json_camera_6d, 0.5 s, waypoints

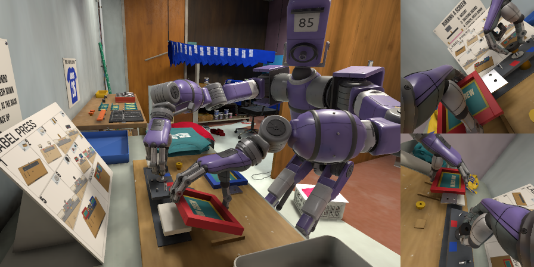R -109 97 651, -3 96 29, -12 28 -95, 27, tips 14 25 124, 24 67 125, 6 67 125, -10 43 56. L -1 147 506, -36 93 6, 88 32 35, 96, tips 16 19 119, 21 -111 121, 4 -110 124, -12 -110 120. Base. Camera 390, 3 -96 -29
{"right": {"position": [-0.109, 0.097, 0.651], "rotation": [0.992, 0.062, -0.109, -0.122, 0.280, -0.952], "gripper": 0.027, "thumb": [0.014, 0.025, 0.124], "index": [0.024, 0.067, 0.125], "middle": [0.006, 0.067, 0.125], "ring": [-0.010, 0.043, 0.056]}, "left": {"position": [-0.001, 0.147, 0.506], "rotation": [-0.309, -0.177, 0.934, 0.880, 0.319, 0.352], "gripper": 0.096, "thumb": [0.016, 0.019, 0.119], "index": [0.021, -0.111, 0.121], "middle": [0.004, -0.110, 0.124], "ring": [-0.012, -0.110, 0.120]}, "base": [0.000, 0.000, 0.000]}

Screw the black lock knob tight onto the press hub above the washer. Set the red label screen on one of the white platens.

{"right": {"position": [-0.109, 0.102, 0.653], "rotation": [0.992, 0.063, -0.109, -0.123, 0.280, -0.952], "gripper": 0.012, "thumb": [0.016, 0.045, 0.118], "index": [0.023, 0.057, 0.123], "middle": [0.006, 0.057, 0.122], "ring": [-0.010, 0.042, 0.056]}, "left": {"position": [-0.001, 0.147, 0.506], "rotation": [-0.309, -0.176, 0.935, 0.880, 0.319, 0.351], "gripper": 0.096, "thumb": [0.012, 0.005, 0.122], "index": [0.020, -0.098, 0.125], "middle": [0.005, -0.096, 0.126], "ring": [-0.012, -0.106, 0.121]}, "base": [0.000, 0.000, 0.000]}
